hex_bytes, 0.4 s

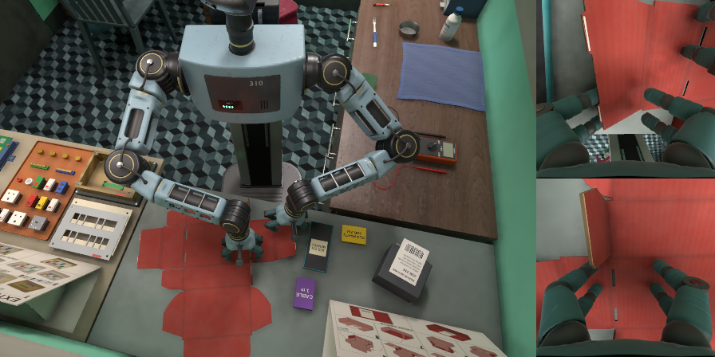R -105 1014 289, 1 99 -14, -100 0 -6, 70, tips 19 -43 131, 19 43 131, -19 44 131, -19 -43 131. L 17 1019 376, -23 97 -2, -97 -24 -6, 41, tips 19 28 113, 19 -29 113, -19 -29 113, -19 28 113. Base. Camera 1834, -3 88 47, 100 3 0

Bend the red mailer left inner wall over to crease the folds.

8008008008008008005FA8008008008008008008008008008008008008008E676F9037F4800A34800800800800800800800800800800800800800800800
